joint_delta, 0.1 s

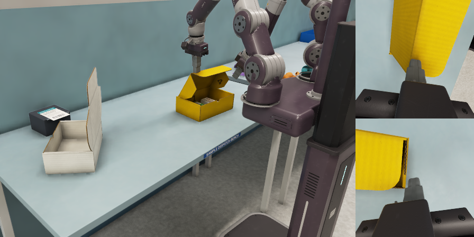R joints -24 5 26 132 -121 21 123, 397 -116 169, 54 -10 -84, 24 -93 27, 0. L joints -9 32 -13 114 8 45 -85, 450 102 222, 2 -11 -99, -100 -4 -2, 0. Torso joints 704. Base. Camera -487 1075 601, 67 -62 -42, -67 -74 3

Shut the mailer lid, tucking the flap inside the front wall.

R513599255586819458109500 L500500501501501498501500
